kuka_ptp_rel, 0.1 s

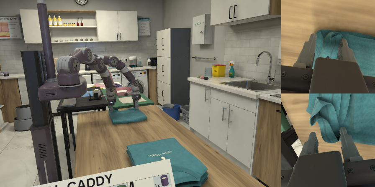R joints -55 71 30 44 32 21 26, 339 281 839, 0 34 -94, 0 -94 -34, 45. L joints 10 87 -1 57 1 37 -11, 564 280 831, 0 -1 -100, -1 -100 1, 45. Torso joints 843. Base. Camera 137 -1359 1346, 27 94 -22, 96 -29 -4

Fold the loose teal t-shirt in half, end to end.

R: PTP_REL {A1 -0.45, A2 2.21, A3 -2.56, A4 -1.24, A5 -1.98, A6 1.26, A7 2.55}
L: PTP_REL {A1 0.98, A2 0.87, A3 -0.44, A4 -1.34, A5 -0.03, A6 0.92, A7 -0.96}
L: GRIP(44.7)
